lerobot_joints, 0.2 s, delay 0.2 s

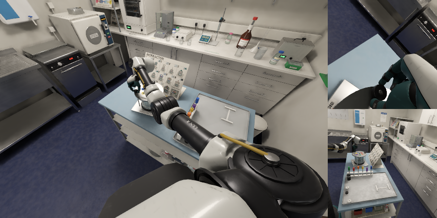R joints 61 -5 45 24 -80 -44, 683 -104 184, 0 0 -100, 66 75 0, 16, tips 16 24 125, 15 67 126, 7 45 70, -10 42 62, -22 41 56. Torso joints 449. Base. Head -25 50. Camera 64 -35 688, 58 -27 -77, -42 -91 0
{"j1.pos": 61.2, "j2.pos": -4.6, "j3.pos": 45.4, "j4.pos": 23.5, "j5.pos": -79.8, "j6.pos": -44.2, "grip.pos": 17, "thumb_x.pos": 16.2, "thumb_y.pos": 24.3, "thumb_z.pos": 124.7, "index_x.pos": 15.1, "index_y.pos": 66.8, "index_z.pos": 126.2, "middle_x.pos": 6.8, "middle_y.pos": 44.7, "middle_z.pos": 70.0, "ring_x.pos": -9.8, "ring_y.pos": 41.9, "ring_z.pos": 61.9, "little_x.pos": -21.9, "little_y.pos": 40.7, "little_z.pos": 55.5, "t1.pos": 449.4, "forward.pos": 0.0, "left.pos": 0.0, "turn_left.pos": 0.0, "pan.pos": -25.0, "tilt.pos": 49.9}

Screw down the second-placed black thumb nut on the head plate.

{"j1.pos": 61.2, "j2.pos": -4.6, "j3.pos": 45.3, "j4.pos": 23.5, "j5.pos": -79.7, "j6.pos": -44.2, "grip.pos": 13, "thumb_x.pos": -1.7, "thumb_y.pos": 28.6, "thumb_z.pos": 124.6, "index_x.pos": 30.8, "index_y.pos": 62.7, "index_z.pos": 126.1, "middle_x.pos": 6.7, "middle_y.pos": 44.6, "middle_z.pos": 70.0, "ring_x.pos": -9.8, "ring_y.pos": 41.8, "ring_z.pos": 61.2, "little_x.pos": -21.7, "little_y.pos": 40.7, "little_z.pos": 55.6, "t1.pos": 449.4, "forward.pos": -0.1, "left.pos": -0.1, "turn_left.pos": 0.0, "pan.pos": -24.9, "tilt.pos": 49.9}
